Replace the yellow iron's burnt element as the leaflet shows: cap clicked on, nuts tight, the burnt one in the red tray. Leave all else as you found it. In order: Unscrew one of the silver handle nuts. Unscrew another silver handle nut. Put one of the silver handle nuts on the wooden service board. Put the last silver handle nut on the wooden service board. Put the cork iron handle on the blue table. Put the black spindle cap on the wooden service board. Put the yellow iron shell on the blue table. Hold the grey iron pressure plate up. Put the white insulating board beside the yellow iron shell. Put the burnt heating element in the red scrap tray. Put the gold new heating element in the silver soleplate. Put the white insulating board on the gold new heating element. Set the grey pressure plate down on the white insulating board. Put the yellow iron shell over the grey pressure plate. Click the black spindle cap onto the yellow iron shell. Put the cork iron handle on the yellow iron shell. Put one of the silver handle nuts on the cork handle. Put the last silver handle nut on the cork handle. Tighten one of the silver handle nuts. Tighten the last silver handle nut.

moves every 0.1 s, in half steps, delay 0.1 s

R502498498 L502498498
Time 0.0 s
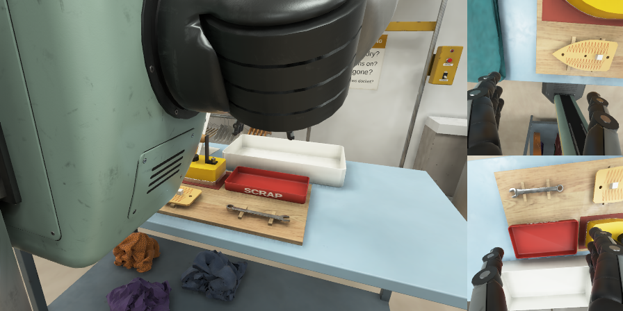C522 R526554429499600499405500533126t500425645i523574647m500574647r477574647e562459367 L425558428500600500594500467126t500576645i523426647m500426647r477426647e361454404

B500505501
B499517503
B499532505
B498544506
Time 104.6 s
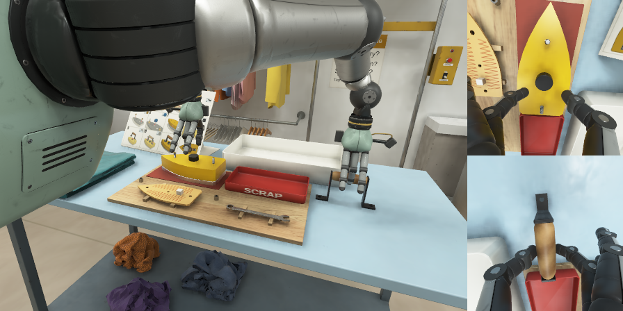C522 R591587430498600497469496405022t500481644i523581644m500520646r477586642e552492372 L473576466502600500530500595050t500535645i523397629m500467647r477398629e409483429

hold
hold
R496496497
hold
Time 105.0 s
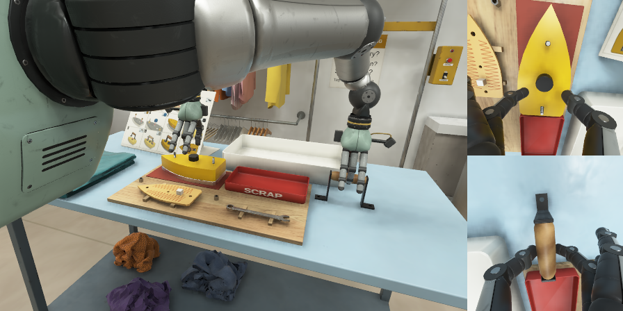C522 R590587430498600497469496405022t500481644i523581644m500520646r477586642e552492371 L472576466502600500530500595050t500535645i523397629m500467647r477398629e408483429

Rt500520492i500499500m500467484r500501499 L496504497
Rt500505499i500499500m500491498r500501500 L496520497
R496496496t500499500i500501500m500500501 L496532496
Ri500501500m500501500r500501499 L497534495
Rt500500499 L496530497
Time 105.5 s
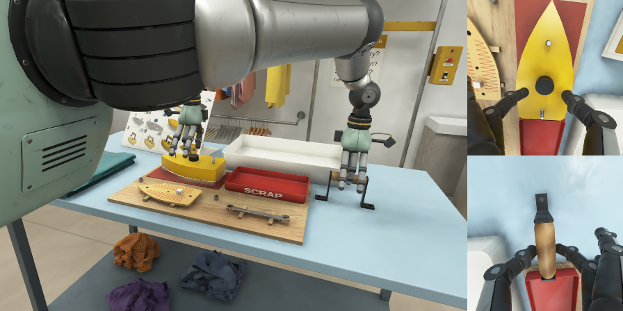C522 R590587430498600496469496405025t500479645i523581644m500522647r477586642e552492371 L472580465502600500531500595050t500535645i523397629m500467647r477398629e408485430

Rt500500499m500500499 L496526497
R496494496t500496500i500501499m500502499r500502499 L496518497
R496484496t500491500i500509494m500506499r500507496 L498508496
R496474496t500486500i500515490m500511499r500511492
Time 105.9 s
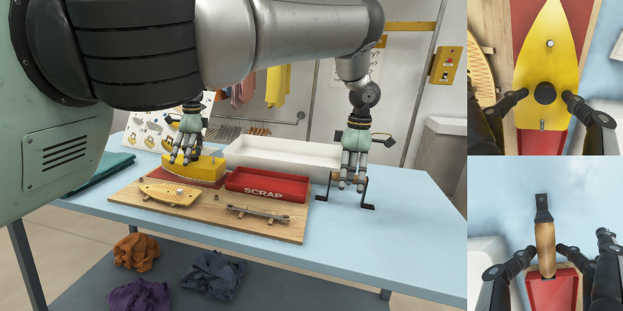C522 R590587430498600497469496405029t500477644i523582644m500524647r477587641e552492371 L472585465502600500530500595050t500535645i523397629m500467647r477398629e409489430

R496466497t500489500i500516489m500508500r500511491
R496462497t500494500i500512491
R495458498i500508494r500508494
R495458498i500505496r500505496
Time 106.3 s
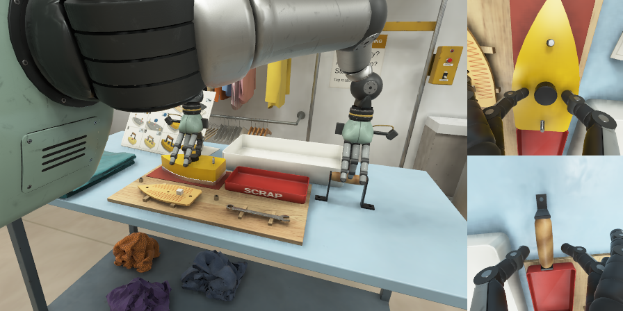C522 R590580430498600497469496405049t500466644i523597634m500533646r477594636e552488371 L473586465502600500530500595050t500535645i523397629m500467647r477398629e409489430

R496466496
R496476496i500501499r500504497
R496486496
Rr500504496
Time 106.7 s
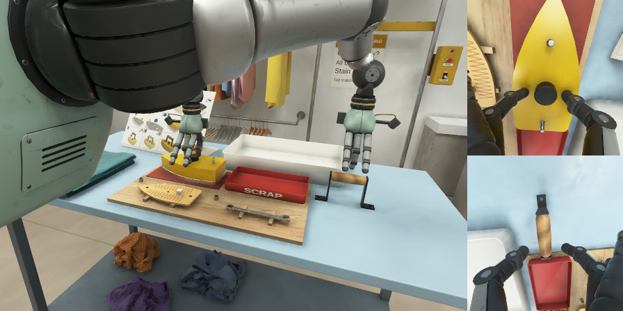C522 R590574430498600497469496405049t500466644i523602630m500533646r477597634e551485370 L473586465502600500530500595050t500535645i523397629m500467647r477398629e409489430

Rr500503497
hold
R496498497
Rt500499501
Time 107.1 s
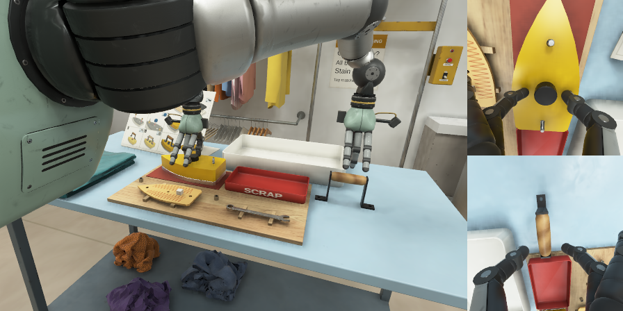C522 R590573430498600496469496405049t500466644i523602629m500533646r477602630e551485370 L473586465502600500530500595050t500535645i523397629m500467647r477398629e409489430

Rt500491503i500495504m500508502r500495504
Rt500477504i500485510m500522503r500486510 Lm500499500
Rt500468502i500477515m500530502r500477515
Rt500466498i500477513m500529499r500477513
Rt500475497m500519498r500483509
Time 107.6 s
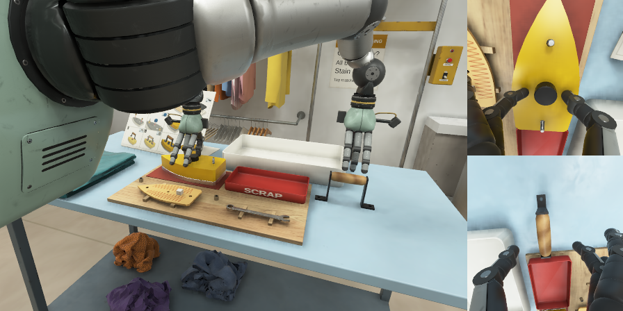C522 R590573430498600496469496405095t500444649i523586640m500556650r477587640e551485370 L473586465502600500530500595050t500535645i523397629m500467646r477398629e409489430

Rt500485496i500491504m500514497r500491504
hold
Rt500498499
Lt500498500m500502500
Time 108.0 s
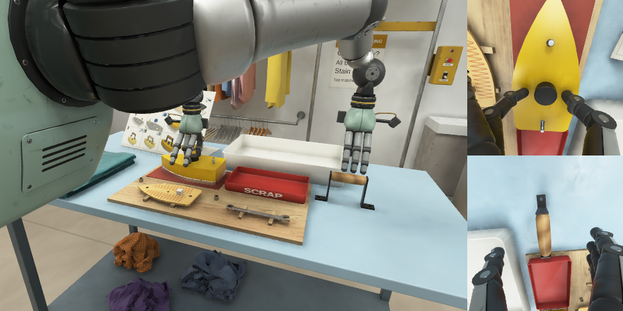C522 R590573430498600496469496405126t500426646i523575646m500572647r477575646e551485370 L473586465502600500530500595050t500535645i523397629m500467646r477398629e409489430

L496500500t500495500m500505500
L496500500499498498500
Lt500495500m500505500
L497500499500500500500t500495500m500505500
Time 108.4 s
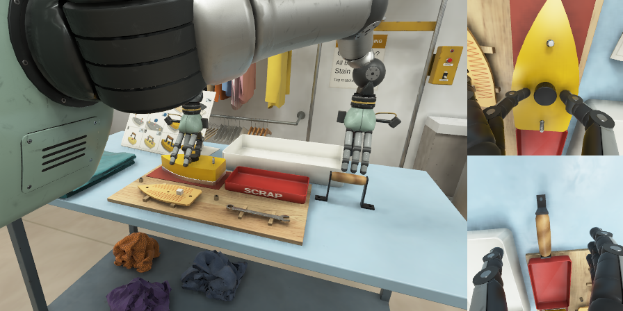C522 R590573430498600497469496405126t500424645i523574646m500574647r477574646e551485370 L472586465502600499530500596044t500531645i523397629m500470646r477398629e409489430

Lt500495500m500505500
Lt500495500m500505500
Lt500495500m500505500
Lt500495500m500505500
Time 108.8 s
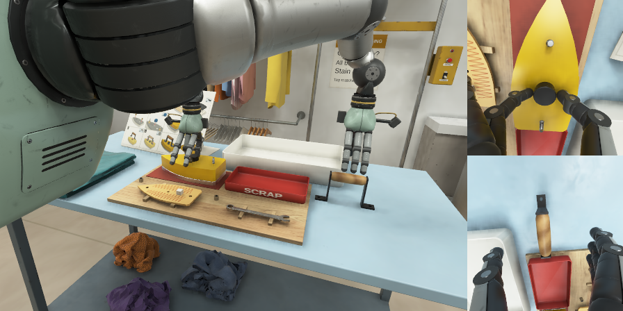C522 R590573430498600497469496405126t500424645i523574646m500574647r477574646e551485370 L473586466502600499530500595034t500527645i523397629m500475646r477398629e409489430

Lt500495500
Lt500498499m500503499
Lt500485495i500504503m500522492r500503503
Lt500474489i500506505m500538481r500506505
Lt500469485i500506505m500545474
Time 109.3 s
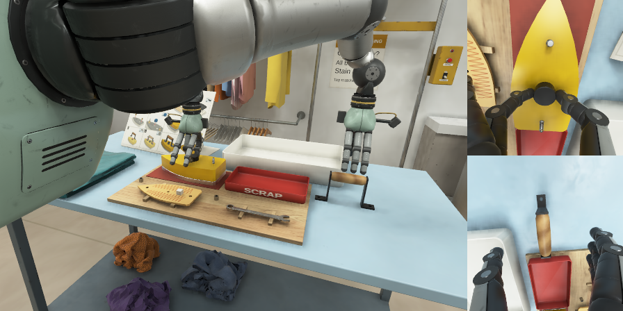C522 R590573430498600496469496405126t500424645i523574646m500574647r477574646e551485370 L473586466502600499530500595029t500524645i523399631m500477646r477398630e409489430

Li500506505r500506505
Lt500469485i500506505m500544474r500506505
Li500507505r500507505
L495496498i500507504r500507505
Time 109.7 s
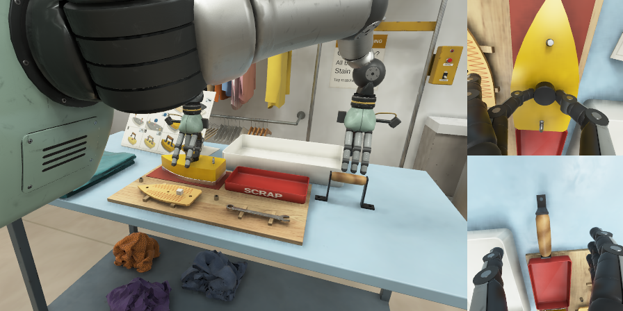C522 R590573430498600496469496405126t500424645i523574646m500574647r477574646e551485370 L473586466502600499530500595027t500522644i523406636m500478646r477405636e409490430

L495494498i500507504
L495492498i500507504r500505503
L495488498i500507504
L495486498i500507504
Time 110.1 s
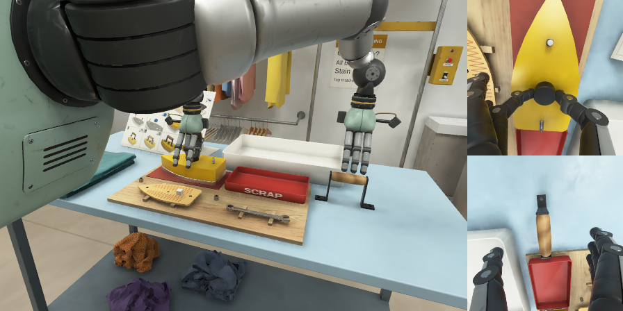C522 R590573430498600496469496405126t500424645i523574646m500574647r477574646e551485370 L473586466502600499530500595027t500522644i523414641m500478646r477412641e409489430

L496486497t500470486i500506503m500543475r500504502
L496486497t500476490i500505502m500536482r500504502
L497482499t500474489m500538481r500504502
L497472499t500477491i500503501m500534484r500504502
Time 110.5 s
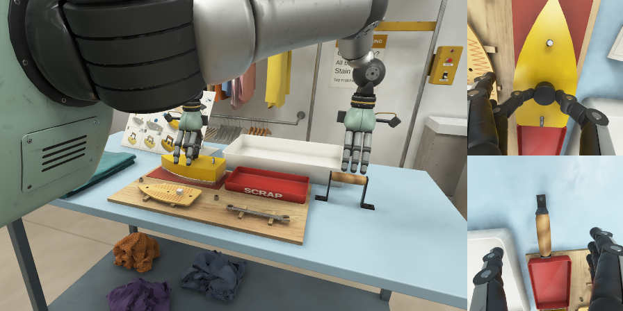C522 R590573430498600497469496405126t500424645i523574646m500574647r477574646e551485370 L472583466502600499530500595027t500522644i523422645m500478646r477417643e409488430

L496470497t500483494i500504502m500526490r500505502
L496482497t500486496i500502501m500522492
L496494497
Lt500486495i500499499r500502501
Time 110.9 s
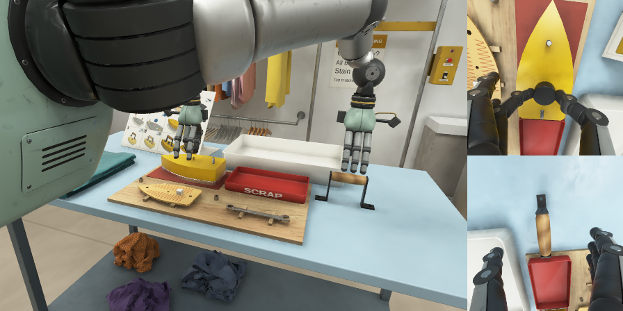C522 R590573430498600497469496405126t500424645i523574646m500574647r477574646e551485370 L472579466502600499530500595028t500523645i523425646m500478646r477422645e408485430

hold
R490498498t500502500i500497500m500497500r500497500 L493498495
R469498505t500505502i500497501m500497501r500497501 L478498482
R446498512t500500499i500499500m500499500r500499500 L457498468
R422496519t500501500i500499500m500499500r500499500 L435498452
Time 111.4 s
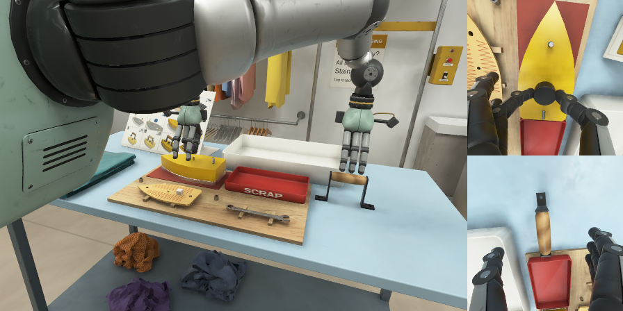C522 R588573431498600496469496405126t500426646i523572647m500572647r477572647e551484370 L471579464502600499530500595028t500523645i523424645m500478646r477423646e405485431

R404496524t500510503i500493502m500494502r500494502 L421498441497500499500
R396498528t500501500i500499500m500499500r500499500 L413498434t500485495i500499500m500523491r500499499
R392500530t500506502i500497501m500497501r500497501 L412498432t500481493m500528488
R390500531502500499500t500496498i500503499m500502499r500502499 L414498432t500484494m500525490r500500499e417490508
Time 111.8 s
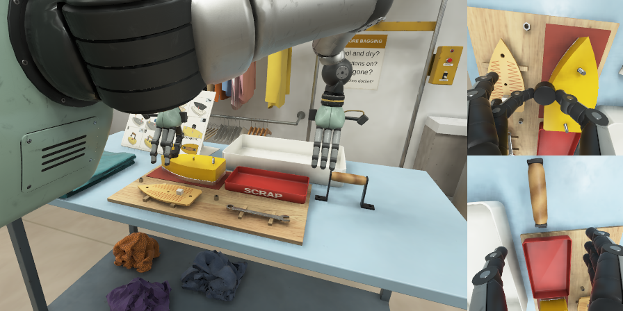C522 R572573435498600497469496405122t500430647i523569647m500569648r477569647e552482368 L458578454502600499530500595028t500523645i523424645m500478646r477423646e386482436

R390498531m500502499 L411500431496500502500t500481493m500528488e419490503
R390498531 L410500429t500484494i500501501m500525490r500501501
R388498532 L413508434t500481493m500528488r500499500
R388498532e454486546 L425530444t500478491i500501500m500533485
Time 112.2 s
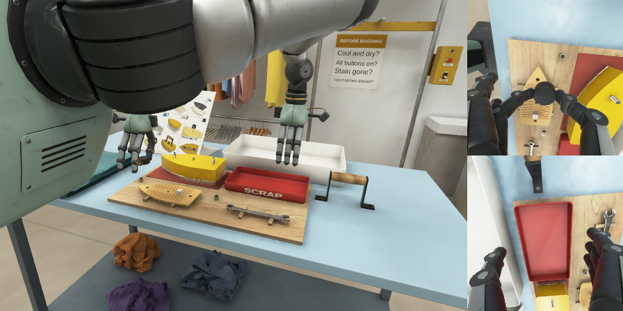C522 R546573443499600497469497405125t500428646i523571647m500570647r477570647e548481373 L437579438502600499530501595027t500523645i523423645m500478646r477423645e367480437

R391498533e447482547 L443554457t500477490m500535483
R391498533e447488545 L469566475t500483494i500501500m500527489r500502501
R393500532503500501500 L491566491498502501500t500486495m500522491r500501501
R391498533 L500554496i500499500r500501500
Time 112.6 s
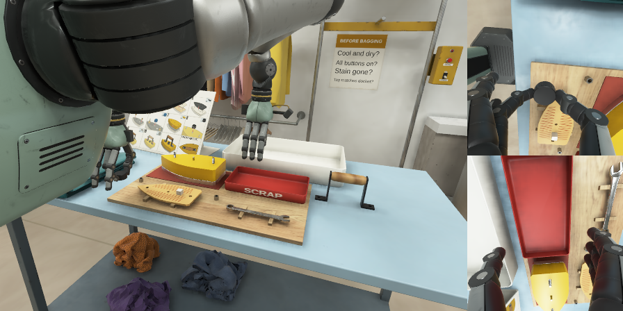C522 R525573449499600497469497405126t500428645i523571647m500571647r477571647e538478382 L425587429502600498530501595027t500522644i523424646m500478646r477423645e358486437

R392498530 L499540498r500499500
R392498530 L499528498t500485495m500524491
R390498531502498499500e415492545 L499520498t500486495m500523491
R396498530 L499510498
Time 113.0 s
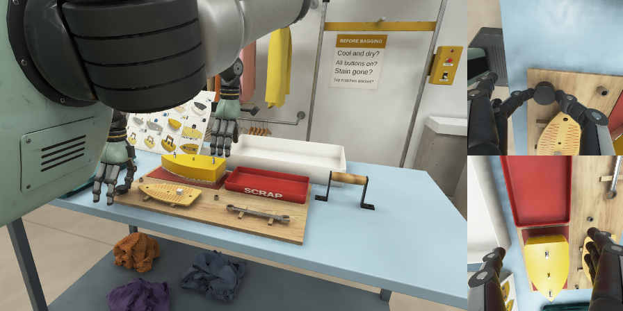C522 R498573457499600498469498405126t500427645i523571647m500571647r477571647e525479391 L425599428501600498531502595028t500523644i523423645m500477646r477423646e360493439

R406498527
R423506521
R443512516
R466520508
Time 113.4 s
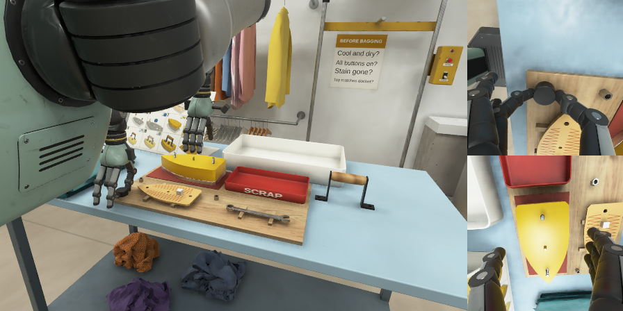C522 R480573462500600498470498405126t500427645i523571647m500571647r477571647e508479398 L425600428501600498531502595028t500523644i523423645m500477646r477422646e360494439

R487522502
R498514496 L501498497
hold
R501496497
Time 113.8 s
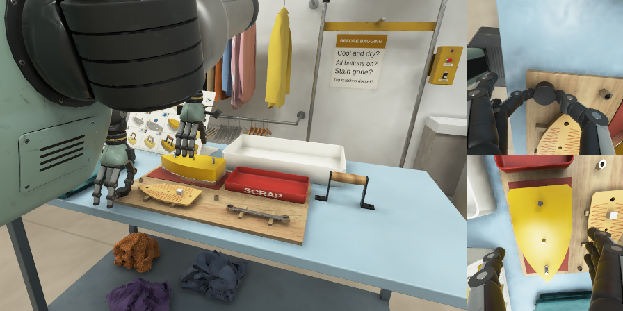C522 R473578464499600498469498405126t500427645i523571647m500571647r477571647e504483400 L425600429501600498531502595028t500523644i523423645m500477646r477422646e360494439

hold
hold
hold
R504500498 L504498498
R505500497
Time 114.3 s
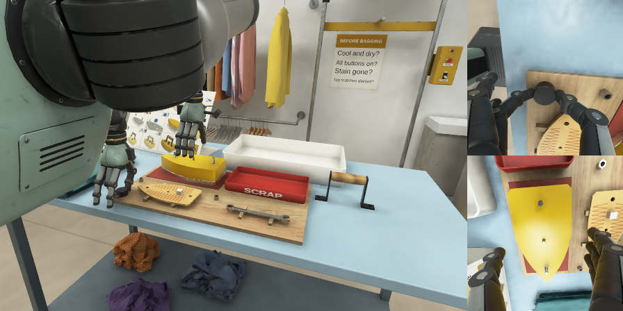C522 R473577464499600498470498405126t500427645i523571647m500571647r477571647e504482400 L425600428501600498531502595028t500523644i523423645m500477646r477422646e360494439

L504498498
hold
hold
hold
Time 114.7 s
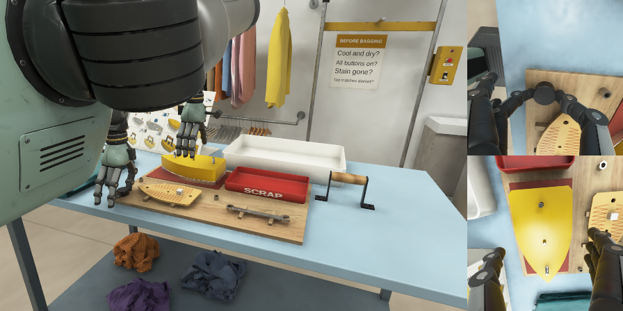C522 R474578464499600498470498405126t500427645i523571647m500571647r477571647e505483400 L426600429501600498531502595028t500523644i523423645m500477646r477422646e360494439

R501514497 Lt500493498m500512496
R501530497 L502500499t500501500m500501500
R501540497 Lm500499500
R501540497 L502498499
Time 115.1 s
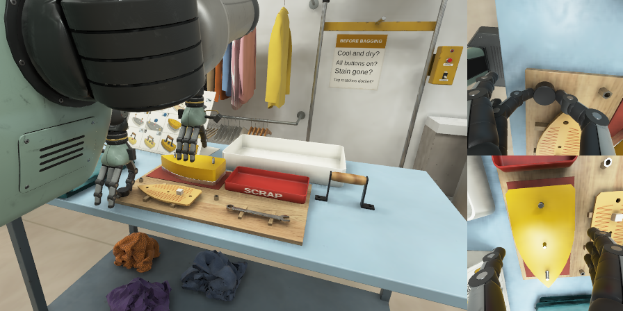C522 R474582464499600498469498405126t500427645i523571647m500571647r477571647e505485401 L426600429501600498531502595030t500523645i523423645m500476647r477422646e361494439

R501534497 L502488499t500501500m500500499
R500528496 L501478497t500502500
R500520496 L501468497t500506500i500498499m500496500r500498499
R500516496 L501462497t500511500i500487493m500491500r500487493
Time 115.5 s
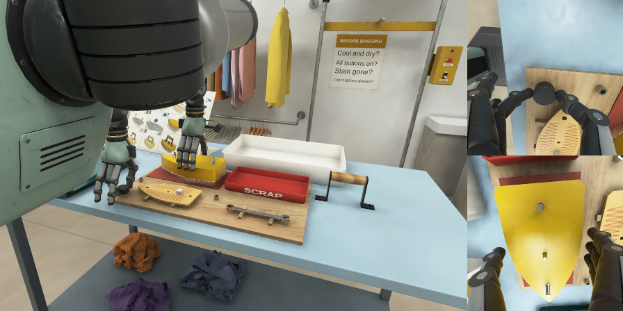C522 R474589464499600498470498405126t500427645i523571647m500571647r477571647e504489402 L426597429501600498531502595033t500525645i523423645m500475646r477422646e360492439

R501510497 L501458497i500483491r500486492e496470496
L499460498t500506500i500483490m500495500r500486492
L500466500i500487491r500488491
L501474497i500494495r500489492
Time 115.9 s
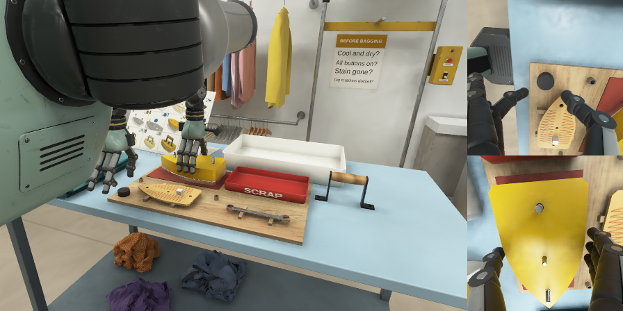C522 R474591464499600498469498405126t500427645i523571647m500571647r477571647e504491402 L426589429501600498531502595050t500534645i523405636m500467646r477408637e359487438

Lr500495496
Li500496497r500496496
L499500498i500493494r500496496
L499498498i500494494r500496496
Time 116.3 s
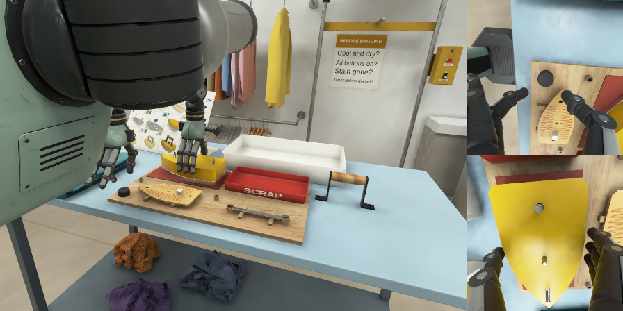C522 R474591464499600498469498405126t500427645i523571647m500571647r477571647e504491402 L426587429501600498531502595050t500534645i523402633m500467646r477402633e358485437

Li500497497r500496496
Lt500507502i500503503m500494502r500499499
Lt500520504i500512509m500484503r500506504
Lt500533502i500522514m500470502r500515509
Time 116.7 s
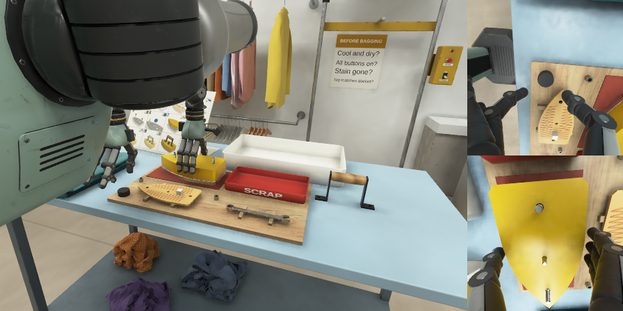C522 R474591464499600498469498405126t500427645i523571647m500571647r477571647e504491402 L426586429501600498531502595055t500537646i523399630m500464647r477404634e358485437

Lt500533500i500525515m500469500r500520511
Lt500527497m500478498r500515507
Lt500516496i500510505m500485497r500507502
Lt500508497r500500498
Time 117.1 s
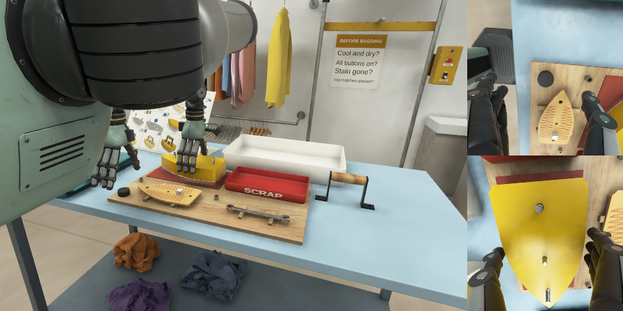C522 R474591464499600498469498405126t500427645i523571647m500571647r477571647e504491402 L426587429501600498531502595121t500571647i523423646m500432648r477428649e358485437

hold
Rt500502500i500499500m500499500r500499500 Lt500502499
Rt500505500i500495500m500495500r500495500
hold
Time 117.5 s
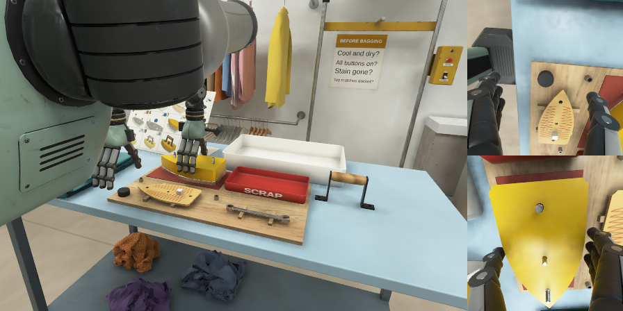C522 R474591464499600498469498405124t500428645i523570647m500570647r477570647e504491402 L426587429501600498531502595126t500575645i523426647m500426647r477427647e358485437

Rt500504500i500496500m500496500r500496500
Rt500503500i500496500m500496500r500496500
Ri500496500m500496500r500496500
Rt500502500i500496500m500496500r500496500
Rt500498500i500496500m500496500r500496500
Ri500501500m500496500r500496500
Rt500498500m500501500r500496500
Rr500496500
Rr500496500
